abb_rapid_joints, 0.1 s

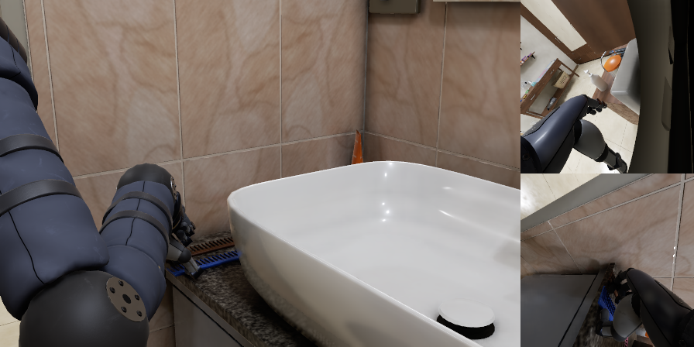R joints -44 38 20 139 32 -47 -38, 350 -353 3, 41 -40 -82, 70 71 0, 18, tips 17 24 106, 17 70 108, 6 44 68, -10 40 60, -21 39 55. L joints 107 -2 -87 69 -110 86 -109, 602 -105 308, 0 0 -100, -100 0 0, 96, tips 15 12 123, 21 -106 124, 4 -106 125, -13 -107 122, -28 -104 102. Torso joints 605. Camera -471 -658 402, 94 22 -28, 22 -98 -1
T_ROB_R: MoveAbsJ [-44.2,37.9,19.9,138.6,32.0,-46.7,-37.8], vmax, fine, tool0;
T_ROB_R: g_MoveTo 18.2;
T_ROB_R: Set_thumb [16.9,23.6,106.3];
T_ROB_R: Set_index [17.1,69.7,107.8];
T_ROB_R: Set_middle [6.0,43.9,68.0];
T_ROB_R: Set_ring [-9.6,40.2,60.3];
T_ROB_R: Set_little [-21.2,39.5,54.8];
T_ROB_L: MoveAbsJ [107.3,-1.8,-87.2,68.7,-109.6,86.0,-109.3], vmax, fine, tool0;
T_ROB_L: g_MoveTo 96.0;
T_ROB_L: Set_thumb [15.0,12.0,123.1];
T_ROB_L: Set_index [21.1,-105.7,124.2];
T_ROB_L: Set_middle [4.0,-106.2,125.3];
T_ROB_L: Set_ring [-12.6,-106.9,121.5];
T_ROB_L: Set_little [-28.2,-104.4,102.2];
Set_torso [605.0];

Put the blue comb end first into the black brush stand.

T_ROB_R: MoveAbsJ [-45.6,35.6,19.1,140.6,29.5,-47.1,-37.5], vmax, fine, tool0;
T_ROB_R: g_MoveTo 15.7;
T_ROB_R: Set_thumb [16.3,24.5,106.0];
T_ROB_R: Set_index [17.9,66.0,106.6];
T_ROB_R: Set_middle [6.0,43.9,67.3];
T_ROB_R: Set_ring [-9.6,41.3,59.1];
T_ROB_R: Set_little [-21.0,40.4,53.9];
T_ROB_L: MoveAbsJ [107.3,-1.8,-87.2,68.6,-109.6,86.0,-109.3], vmax, fine, tool0;
